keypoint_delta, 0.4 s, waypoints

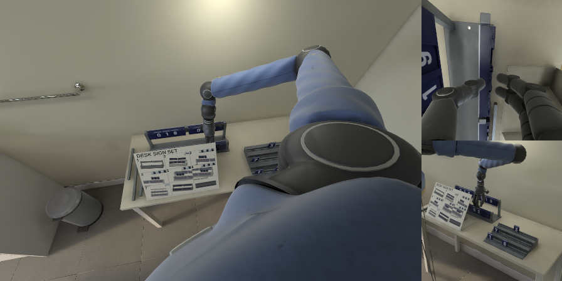R -14 829 624, -1 100 -8, 16 -7 -98, 21, tips 0 -25 177, 15 19 178, -15 18 178. Base. Head -41 52. Camera 954, 0 79 61, 100 0 0

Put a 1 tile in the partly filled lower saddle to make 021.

R563478468500499495499500504t500504500i500500500m500500500 B500500500 E501500
